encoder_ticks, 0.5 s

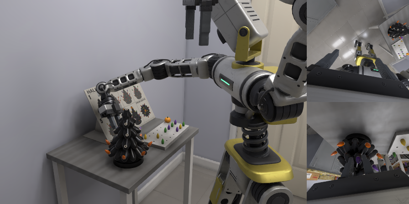R joints 78 46 -99 50 -50 91 -142, 477 -310 121, -30 55 -78, -68 -70 -23, 26. L joints -8 146 56 89 -28 113 -133, 280 195 591, 0 0 -100, 0 -100 0, 110. Torso joints 464. Base. Camera 480 864 669, -13 -93 -34, -99 14 0
2940,2575,927,2620,1476,3079,433,26,1954,3705,2682,3059,1728,3338,534,110,464,0,0,2048

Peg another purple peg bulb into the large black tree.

2991,2571,891,2571,1501,3129,410,26,1954,3705,2682,3059,1728,3338,534,110,464,0,0,2048
